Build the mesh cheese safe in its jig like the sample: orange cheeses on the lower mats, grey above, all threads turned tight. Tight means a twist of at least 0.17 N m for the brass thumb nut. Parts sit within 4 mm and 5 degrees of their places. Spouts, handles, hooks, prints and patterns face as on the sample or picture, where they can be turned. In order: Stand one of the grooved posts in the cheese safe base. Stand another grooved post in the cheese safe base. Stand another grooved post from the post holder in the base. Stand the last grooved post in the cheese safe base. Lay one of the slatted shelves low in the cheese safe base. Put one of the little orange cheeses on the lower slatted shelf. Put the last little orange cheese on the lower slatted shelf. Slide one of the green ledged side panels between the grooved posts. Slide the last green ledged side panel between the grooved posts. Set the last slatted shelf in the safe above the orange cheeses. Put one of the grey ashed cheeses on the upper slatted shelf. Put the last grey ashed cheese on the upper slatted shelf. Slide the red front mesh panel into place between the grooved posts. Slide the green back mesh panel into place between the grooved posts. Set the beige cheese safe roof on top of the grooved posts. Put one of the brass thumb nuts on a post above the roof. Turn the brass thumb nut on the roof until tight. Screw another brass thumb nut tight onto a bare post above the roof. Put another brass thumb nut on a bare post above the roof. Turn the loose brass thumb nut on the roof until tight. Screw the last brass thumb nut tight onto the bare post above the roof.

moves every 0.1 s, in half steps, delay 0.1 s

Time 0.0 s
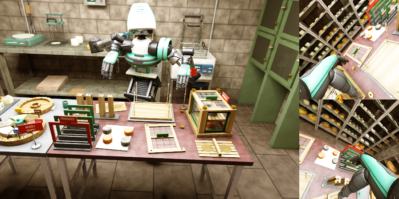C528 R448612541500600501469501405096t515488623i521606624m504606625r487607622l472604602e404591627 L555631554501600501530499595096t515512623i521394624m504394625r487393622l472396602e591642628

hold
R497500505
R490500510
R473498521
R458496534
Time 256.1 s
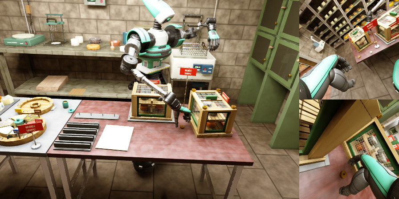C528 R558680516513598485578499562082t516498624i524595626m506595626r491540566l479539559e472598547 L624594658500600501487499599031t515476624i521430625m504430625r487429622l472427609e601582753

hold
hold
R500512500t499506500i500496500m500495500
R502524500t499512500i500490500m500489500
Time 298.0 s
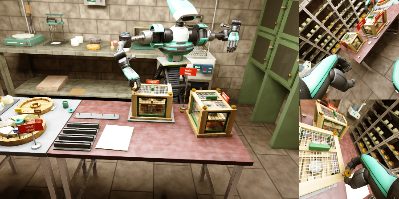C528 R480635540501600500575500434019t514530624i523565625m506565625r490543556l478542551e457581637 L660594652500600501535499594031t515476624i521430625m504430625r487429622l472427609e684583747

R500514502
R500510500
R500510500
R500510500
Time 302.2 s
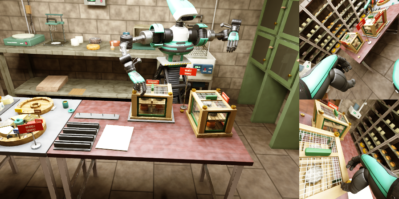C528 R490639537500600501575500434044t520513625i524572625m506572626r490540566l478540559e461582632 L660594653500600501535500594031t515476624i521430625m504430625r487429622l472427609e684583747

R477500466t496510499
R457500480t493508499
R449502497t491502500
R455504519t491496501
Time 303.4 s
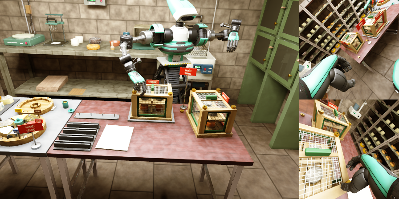C528 R490639536500600500575500434044t520513625i524572625m506572626r490540566l478540559e461582632 L660594653500600500535500594031t515476624i521430625m504430625r487429622l472427609e684582747

R475500466t497511499
R457500480t493509499
R451500497t491502500
R457502520t492497500e479492516
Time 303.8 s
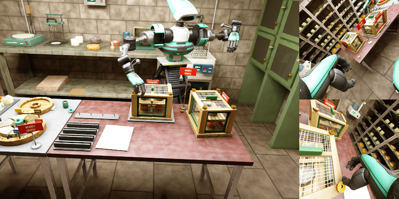C528 R485638532501600500575500434026t518531623i524572625m506572626r490540566l478540559e465583628 L661594652500600501535499594031t515476624i521430625m504430625r487429622l472427609e684583747

R470502536t494492501
R498502541t498488502
R517500535t503488502
R507500525t506492501
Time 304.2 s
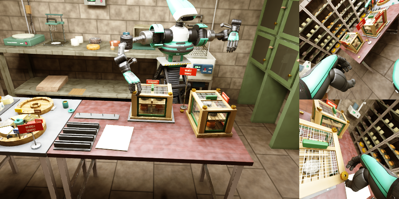C528 R482639538500600500575500434037t508520624i524572625m506572626r490540566l478540559e458582635 L660594652500600501535499594031t515476624i521430625m504430625r487429622l472427609e684583747

R486502513t507497501
R480502504t505501500
Rt502503500
hold
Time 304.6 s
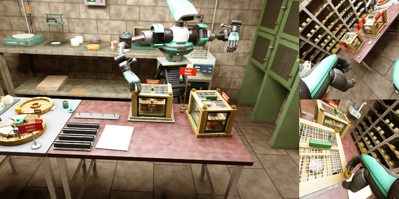C528 R480639540500600500575500434039t515519624i524572625m506572626r490540566l478540559e457582636 L660594652500600501535499594031t515476624i521430625m504430625r487429622l472427609e684583747

Rt500503500
hold
R501498494
R501498482
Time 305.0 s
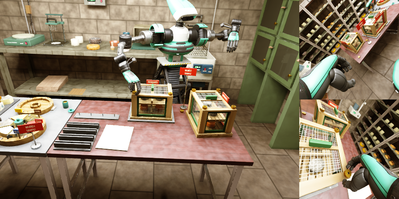C528 R480639539500600500575500434036t515521625i524572625m506572626r490540566l478540559e457582636 L660594652500600501535499594031t515476624i521430625m504430625r487429622l472427609e684583747

R509498484
R523498502
R535498512
R544498508
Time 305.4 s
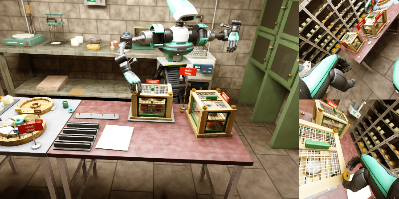C528 R484639539500600500575500434041t513516625i524572625m506572626r490540566l478540559e458582635 L660594652500600501535499594031t515476624i521430625m504430625r487429622l472427609e684583747

R543498490
R535498469t502508499
R515500459t500510499
R489500461t496510499
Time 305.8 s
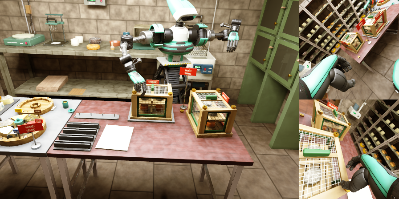C528 R490639535500600500575500434037t520520625i524572625m506572626r490540566l478540559e462582631 L660594653500600501535500594031t515476624i521430625m504430625r487429622l472427609e684583747

R465502474t494506499
R452500493
R452500507t496497500
R459500518t498494501
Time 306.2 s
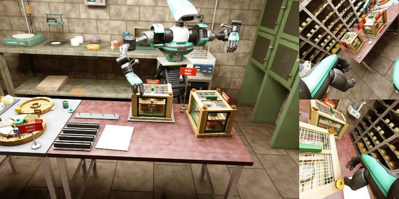C528 R482639532500600500575500434029t514529623i524572625m506572626r490540566l478540559e465583629 L660594652500600501535499594031t515476624i521430625m504430625r487429622l472427609e684583747

R473500530t499493501
R494500542t501495501
R506500542e459488542
R507500525t502499500
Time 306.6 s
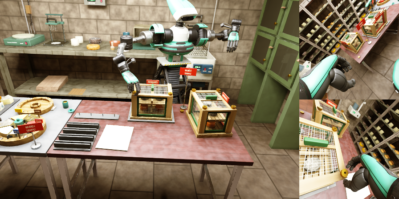C528 R479639539500600500575500434036t514522624i524572625m506572626r490540566l478540559e457582636 L660594652500600501535499594031t515476624i521430625m504430625r487429622l472427609e684583747

hold
hold
hold
Rt500502500i500497500m500497500
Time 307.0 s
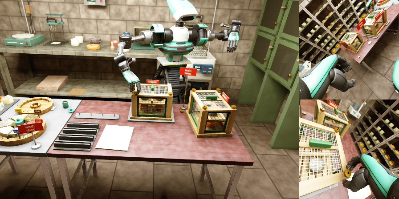C528 R480639540500600500575500434036t515522624i524572625m506572626r490540566l478540559e457582637 L660594652500600501535499594031t515476624i521430625m504430625r487429622l472427609e684583747

Rt500508500i500491500m500491500
Rt500503500i500498500m500498500
Rt501516496i499492498m500492497r500500498l501500499
Rt500502501i500499500m500495500r500499500l500499500
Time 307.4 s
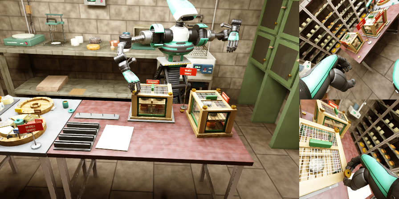C528 R480639540500600500575500434023t515529624i524567625m506566625r490540566l479540559e457582637 L660594652500600501535499594031t515476624i521430625m504430625r487429622l472427609e684583747

Rt500497501i500501500m500496500r500500501
Rt501511497i499494498m500495498r500500499
Rt503527489i498487495m499489494r500500497l501501498
Rt502524491i499488497r500500497
Ri499488497r500500497l501501497
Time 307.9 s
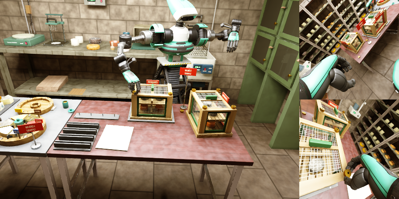C528 R480639540500600500575500434018t515531623i524565625m505563624r490540563l479540557e457582637 L660594652500600501535499594031t515476624i521430625m504430625r487429622l472427609e684583747

R502498502500506500500t503523491i498487496m500489495r500500497
R502500500500534500500t503525490i497484495m500487495l500500498
R502500500500566500500t504526490r500500497l500500498
R502500502500582500500t504528489i498484495m500487495l500500498
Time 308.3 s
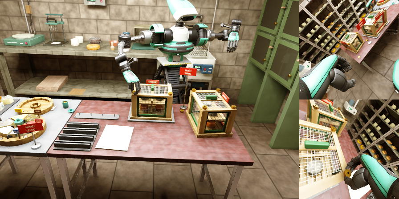C528 R480639540500600500552500415018t514531624i523564625m505563624r490540560l479540554e454581640 L660594652500600501535499594031t515476624i521430625m504430625r487429622l472427609e684583747

R502500502500586500500t505532486i498482494m500485494r500501497l500501498
R502500500500586500500t506537483i497480493m500483492l500501498
R502500500500590500500t507535483l500501498
R502500500500592500500t507534485i497482494m500484493r499501499
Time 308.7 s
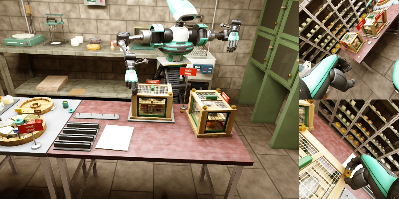C528 R480639540501600500503500400017t513531623i523564625m506562624r490541557l478541552e451580644 L660594652500600501535499594031t515476624i521430625m504430625r487429622l472427609e684583747

R502500498500572502500t507531487i498483494m500486494l500501499
R502500498500538502500t507529488i498484494m499487494r500501499
Rt507527489i497486495m499488495r500501499
Rt507524491i497488496m499489496
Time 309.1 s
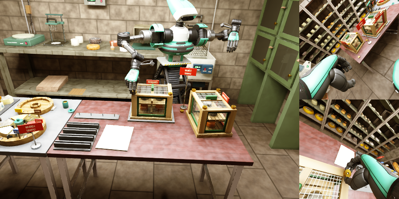C528 R480639540500600500470500405017t513530624i524563625m506562625r490542556l478542551e453580642 L660594652500600501535499594031t515476624i521430625m504430625r487429622l472427609e684583747

Rt507523492i497489496m500491496r500501499
R502500500502510500500t506522492
R502502500502550500500t505521493e521492472
R504502497502580500500t505522492
